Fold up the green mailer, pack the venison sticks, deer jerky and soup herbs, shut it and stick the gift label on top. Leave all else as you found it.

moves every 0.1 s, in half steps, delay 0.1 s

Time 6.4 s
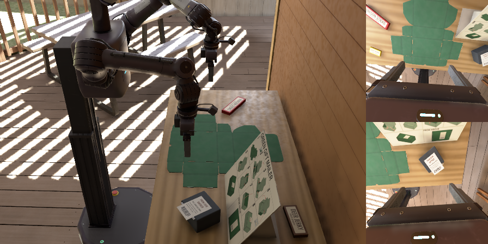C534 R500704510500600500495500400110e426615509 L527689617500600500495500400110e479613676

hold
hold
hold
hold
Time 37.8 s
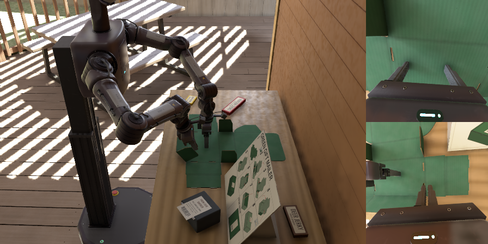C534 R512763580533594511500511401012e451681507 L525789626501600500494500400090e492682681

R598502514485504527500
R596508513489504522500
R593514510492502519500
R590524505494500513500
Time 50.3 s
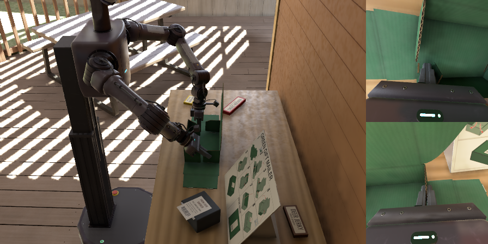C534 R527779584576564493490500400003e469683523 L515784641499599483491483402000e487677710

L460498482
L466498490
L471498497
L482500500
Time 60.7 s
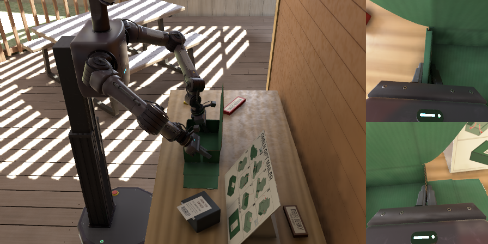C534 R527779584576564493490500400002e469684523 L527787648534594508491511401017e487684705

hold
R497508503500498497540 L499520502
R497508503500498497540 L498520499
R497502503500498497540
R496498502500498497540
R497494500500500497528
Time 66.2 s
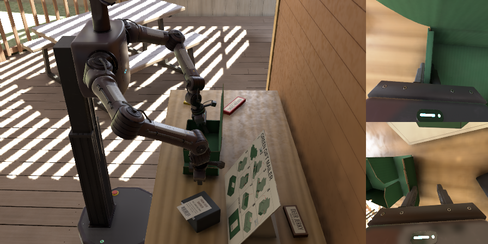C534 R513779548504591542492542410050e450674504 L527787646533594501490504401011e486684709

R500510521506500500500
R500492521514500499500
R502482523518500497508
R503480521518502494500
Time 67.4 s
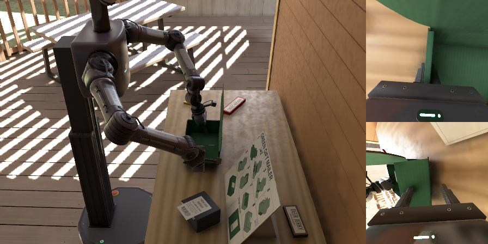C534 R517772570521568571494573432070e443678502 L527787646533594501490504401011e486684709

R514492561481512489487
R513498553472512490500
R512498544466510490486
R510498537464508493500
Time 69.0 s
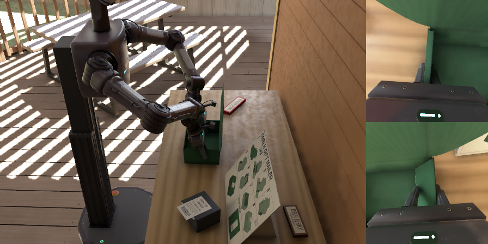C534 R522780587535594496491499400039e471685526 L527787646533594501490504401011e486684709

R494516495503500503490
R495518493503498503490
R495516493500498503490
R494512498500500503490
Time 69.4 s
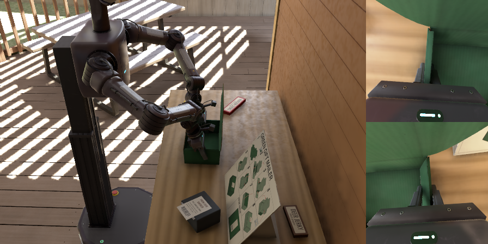C534 R522781585535593496491500400021e469685524 L527787646533594501490504401011e486684709

R494510500500500503491
R495510503500498503492
R495510503500498503493
R496508505500500503494
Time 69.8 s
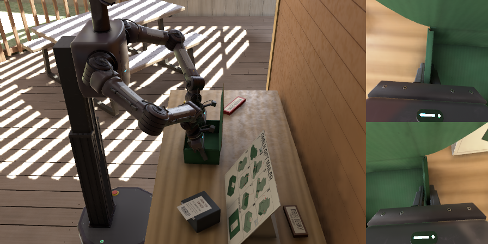C534 R522781584535593496491500400012e469685523 L527787646533594501490504401011e486684709

R495508506500500503494
R495508506500498503495
R496508507500498503495
R496508507500500503495
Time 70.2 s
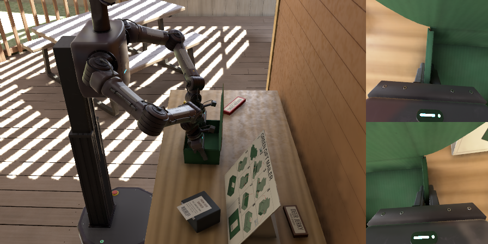C534 R522781584535594497491500400009e468685523 L527787646533594501490504401011e486684709

R496510507500500503509e509498511 L497520510517498496509
R496520505489500504500
R494532500478500505500
R494540500476500503500
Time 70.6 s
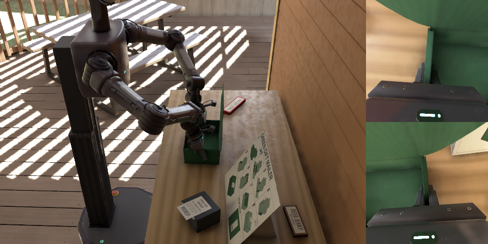C534 R522781583535594495491499400008e470684524 L527787646533594501490504401011e486684709

R494542500481500505509 L496522507511496496509
R495538503491500505509
R495534503495500503509 L495522506508498496509
R496530505
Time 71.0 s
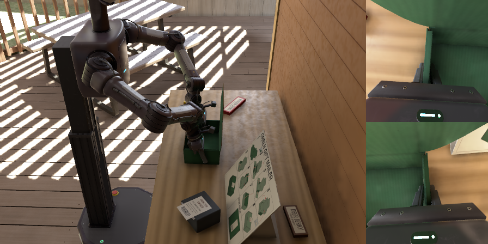C534 R522785583535593488491490401016e472686529 L527787646534594505490509401015e487684706

R496530505495500503509
R496530505
R496528505497500500522 L495522506505498497525
hold
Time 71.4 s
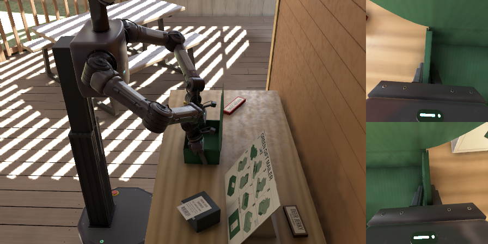C534 R521787583533593487491489401018e473687530 L527787647534594506490510401015e487684706

R499524502 L496522505
R499524502
hold
hold
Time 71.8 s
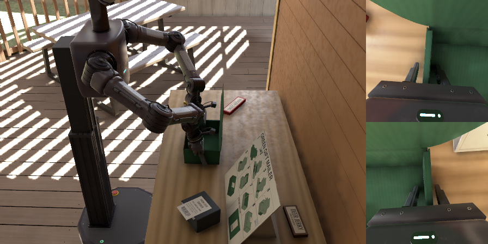C534 R521788583532594487492489401040e473687530 L527788647534594507490511401040e487684705

R499524502
hold
hold
R499478502503502497500 L496476499495498496500
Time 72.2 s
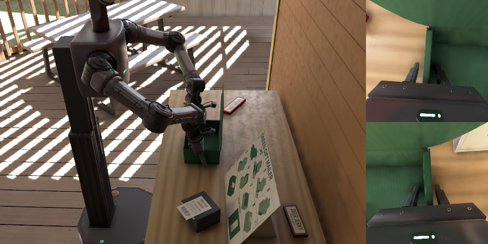C534 R521788583532594488492489401039e473687530 L527788647534594507490511401040e487684705

R497430503508504496500e491468467 L497428495488500498500e498464537
R500394500511504493500e488452458 L501394493487500497500e498448546
R491386495512502495538e482450456 L494394495487504497540e494450542
R487392478508500499500e479450456 L490428499491514498540
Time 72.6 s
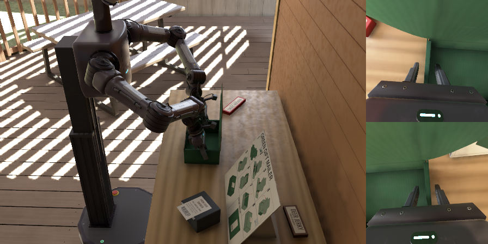C534 R522775584534594493491496401040e471682524 L528775646533594501490505401040e487678712

R487398463504500501500 L492464504497526500540
R490404453 L498490506500534500540
R490406447 L501498508501536498539
R487406447e467434465 L495500509504538498500
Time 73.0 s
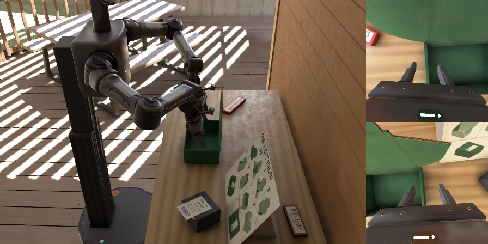C534 R519751577535594497491500400065e464671514 L526764646533594492473501404060e484672719

R484404447e467418467 L492500509504538498500
R484402447e461422472 L494498508503538500500
R484402447e454424477 L494496508503538500500
R487404447e448432478 L494496508503538500500
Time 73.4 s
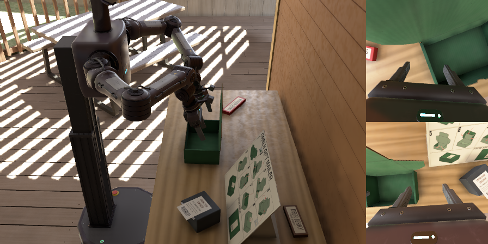C534 R517730566535594497491500400078e455656506 L526764648531594485446504416085e481670724

R487404447e446444481 L492496509502538501500
R486402449e448446487 L494492510502536501500
R486410452e452454491 L490496512503536500500
R490444471e474474497 L488494514503538500500
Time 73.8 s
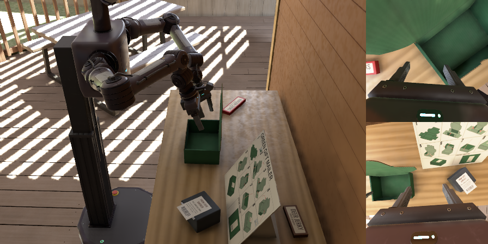C534 R515709554535594497491500400078e443642501 L524763650525594478424505435085e479667727

R495480491e496490502 L487496515502538501500
L489500519502538501500
R500500503 L488502524503538500500
L482506527503536500500
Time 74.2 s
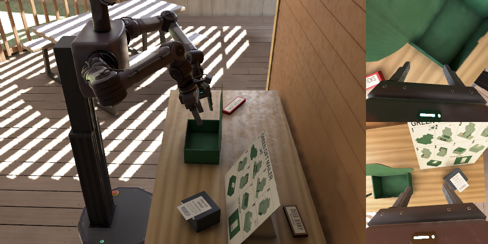C534 R514702550534594497491500400078e439639501 L522763653517595474409505460085e477665730

L480510530503536503500
L480516536502538501500e494490508
L481520539503536500500e495492506
L488514527503522500500
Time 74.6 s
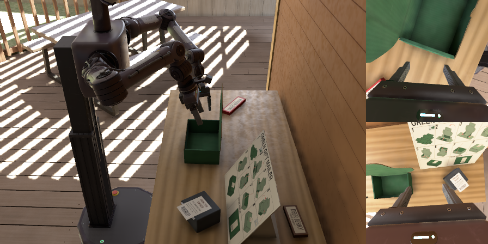C534 R514702550534594497491500400078e439639501 L519765660509596472401505488085e474663733

hold
hold
hold
B500500501
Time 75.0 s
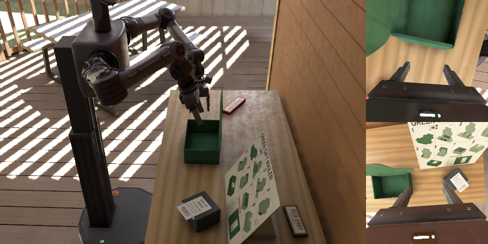C534 R514702550534594497491500400078e439639501 L517767663506596472400505497085e474663734

B500496506
B501488517
B502480529
L498498496500500500500 B504472541
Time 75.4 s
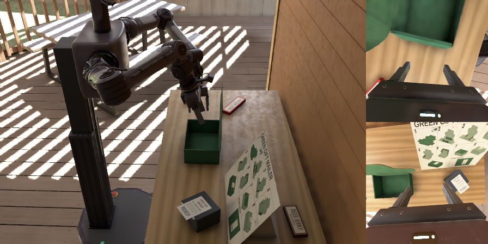C534 R516702552534594498494500400078e442639499 L516767664507596472400505494085e471663733

B505466550
L498500496 B506460559
B507455566
B508452572
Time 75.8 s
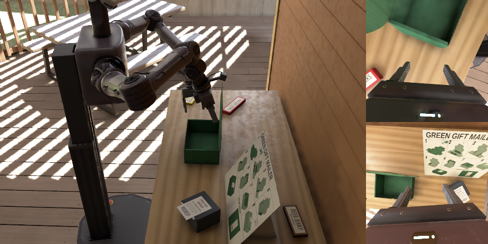C534 R529702555534594504510500401078e462639493 L510767666511596474403505478085e456663728

B508450575
B508449576
B508450575
B508452572
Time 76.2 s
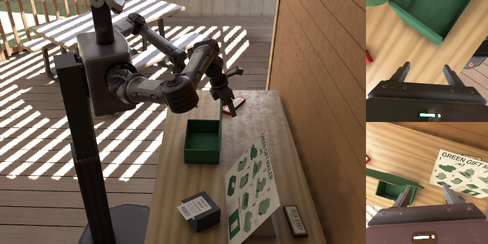C534 R545702564532594511533500406078e494639488 L501767668517596477410505456085e435663716

B507455567
B506459560
B505465552
B504472542
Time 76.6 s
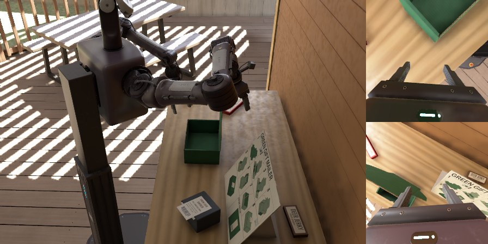C534 R557702575529594517551500414078e523639490 L494767668521596481421505439085e418663702

B503479531
B501487520
hold
hold
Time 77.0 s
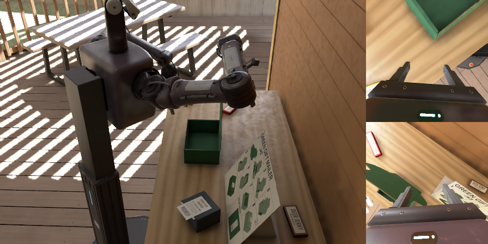C534 R562702580528594520558500419078e537639494 L491767667523596483426505433085e411663693

hold
hold
hold
hold
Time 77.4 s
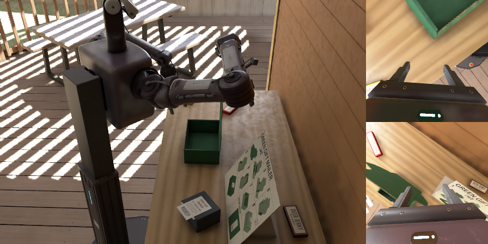C534 R561702580528594520558500419078e537639494 L490767668523596482426505433085e411663693

hold
hold
hold
R532508472501494498500e488508480
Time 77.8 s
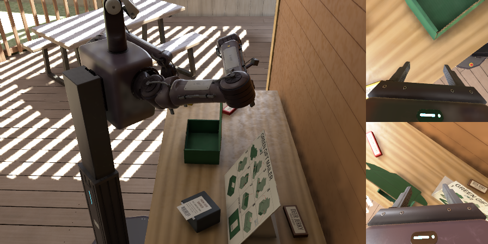C534 R561702580528594520558500419078e537639494 L491767668523596483426505433085e411663693

R568520444500488497500e480528455
R581526432501486498500e479538454
R581528432501484498500
R578526432501482496500
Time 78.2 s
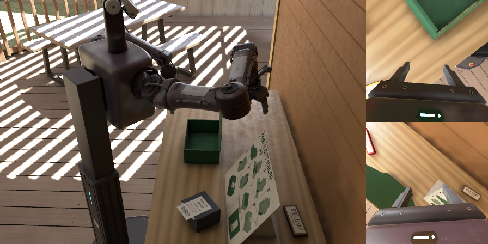C534 R575707569527594523565500424078e533645486 L491767668523596483426505433085e411663693

R572528433502480494500
R567532433504478495500
R562534429505476497500
R556536424507472495500
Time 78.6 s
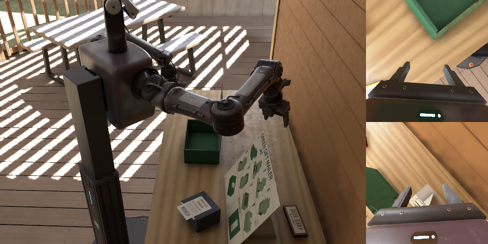C534 R592714554525592529576500435078e528654478 L491767668523596483426505433085e411663693

R548540421505468494500
R538542417505468494500
R530542415504468495500
R520548415501468496500
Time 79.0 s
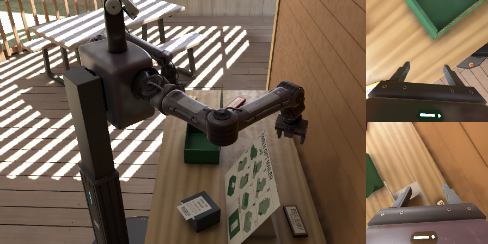C534 R602723536519590539589500455078e524659473 L491767667523596483426505433085e411663693

R512552414498468496500
R507558414494472498500
R504564417491474498500
R499570421489476501500
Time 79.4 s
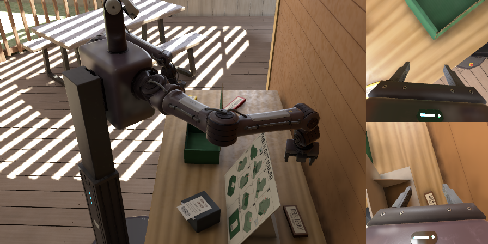C534 R606736517512591541597498477078e524660474 L491767667523596483426505433085e411663693

R493574424486478501500
R490580431483480501500e531508531
R486584436483480501500e533518533
R483588439482482503500e530524539
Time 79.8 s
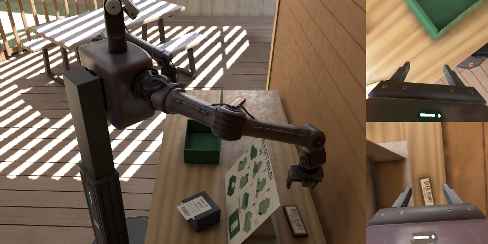C534 R605754501504595532600498494078e530660479 L491767667523596483426505433085e411663693

R483582446482486503500
R486550467489490501500
R493514489
hold
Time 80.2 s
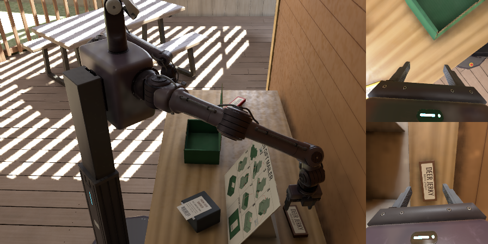C534 R603768491499597523600500504078e535664485 L491767668523596483426505433085e411663693

hold
hold
hold
hold
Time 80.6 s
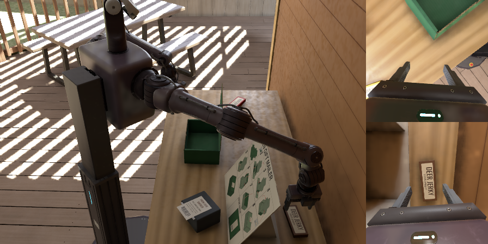C534 R603768492499597523600500504078e535664485 L491767668523596483426505433085e411663693

hold
R496496502
hold
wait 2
R502530504498502499507
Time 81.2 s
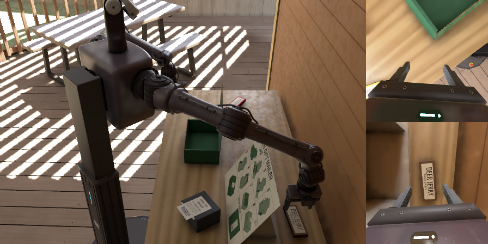C534 R603768492500597523600500504078e535664485 L491767668523596483426505433085e411663693

R505564507
R500570506499500502500
R499562504
R497550503
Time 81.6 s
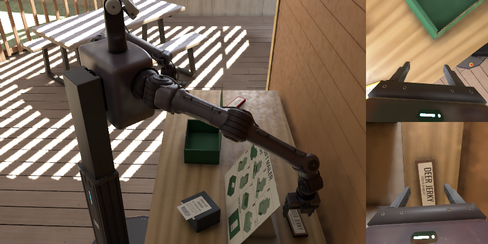C534 R604780493499598522600500503085e538670491 L491767668523596483426505433085e411663693

R496538502
R496520499
hold
hold
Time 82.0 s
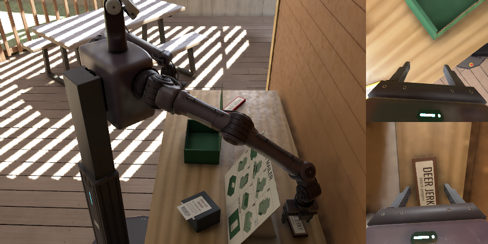C534 R604788493499598522600500503085e539677495 L491767667523596483426505433085e411663693

R497496500500500500497
hold
R497498500
R497498500500500500497
hold
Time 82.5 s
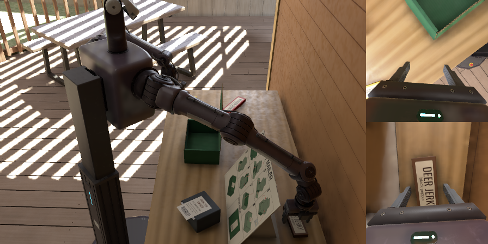C534 R604788493499598522600500503082e539677495 L491767668523596483426505433085e411663693

R496496502501500498497
hold
R497498500498500499497
R497498500
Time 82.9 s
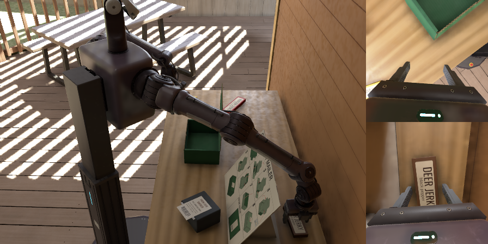C534 R604788493499597523600500503076e539677495 L491767668523596483426505433085e411663693

R496496502500500500497
hold
R497498500500500500497
hold
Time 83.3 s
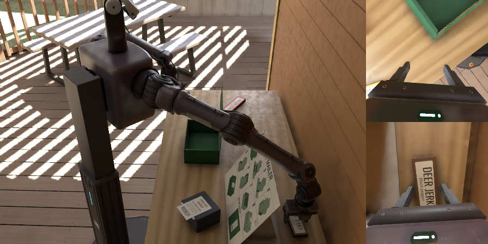C534 R604788493499598522600500503070e539677495 L491767668523596483426505433085e411663693

R496496499500500500497
hold
R497496500500500500497
R496498502
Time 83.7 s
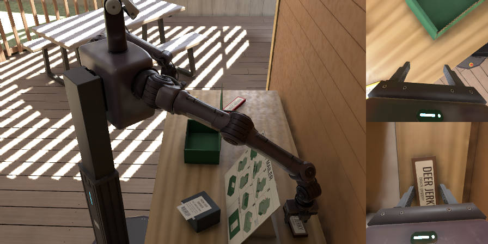C534 R604788493499597522600500503064e539677495 L491767668523596483426505433085e411663693

R496498502500500500497
hold
R497498500500500500497
hold
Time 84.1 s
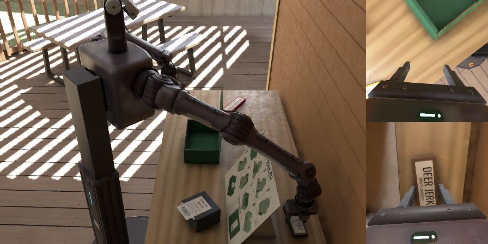C534 R604788493499597522600500503058e539677495 L491767668523596483426505433085e411663693

R497498500498500499497
hold
R497498500500500500497
R497492500500500500497
